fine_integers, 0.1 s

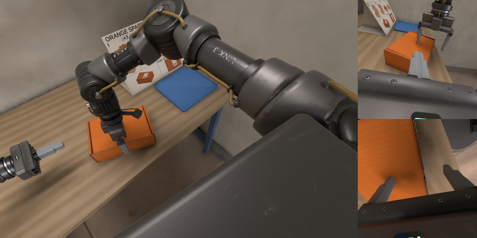R 499 -27 95, -8 1 -100, -98 18 8, 108. L 551 166 153, 9 -98 -16, -100 -9 0, 0. Base. Camera 111 -38 689, 49 -30 -82, -53 -85 0
49908,-2698,9485,19824,-23721,-926,10804,55070,16650,15322,13955,-12791,11945,0,0,0,0

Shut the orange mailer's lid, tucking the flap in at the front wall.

49884,-2770,10369,19803,-23651,-1024,10820,55114,17111,15183,14057,-12410,11967,0,15,0,-1
